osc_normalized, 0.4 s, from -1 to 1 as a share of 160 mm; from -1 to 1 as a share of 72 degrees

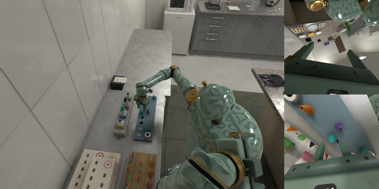R 396 -412 899, 0 0 -100, -72 70 0, 45. L 183 264 1436, -84 -25 -48, -5 -84 54, 110. Base. Camera 483 421 1846, -8 -72 -69, -99 11 0

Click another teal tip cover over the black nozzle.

[-0.006, 0.003, -0.111, 0.000, 0.000, 0.000, 0.18, 0.000, 0.000, 0.000, 0.000, 0.000, 0.000, -1.00, 0.000, 0.000, 0.000]
